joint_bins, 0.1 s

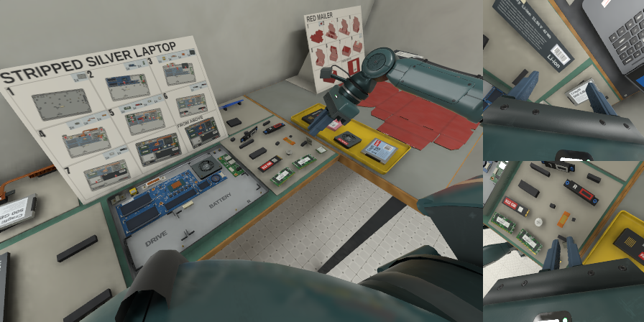R joints 77 78 -75 92 111 -75 -53, 467 -386 60, 19 44 -87, 90 -44 -3, 15. L joints 112 80 -100 116 -82 98 0, 369 368 110, 0 0 -100, 60 80 0, 92. Torso joints 254. Base. Head -20 46. Camera 105 -28 402, 66 -24 -72, -34 -94 0

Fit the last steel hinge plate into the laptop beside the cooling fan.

126 128 127 126 128 130 124 34 128 128 128 128 128 128 128 214 128 128 128 128 128 128
